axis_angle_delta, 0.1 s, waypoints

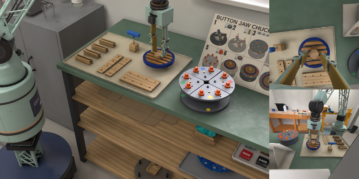R 781 192 103, 0 0 -100, 71 -71 0, 59. Base. Camera 778 -1314 1025, -7 78 -62, 100 6 -4

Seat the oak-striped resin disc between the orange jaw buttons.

position: 0.0 0.0 -1.4; rotation: 0.63 -0.77 0.10 0.1
base: 0.0 0.0 0.0
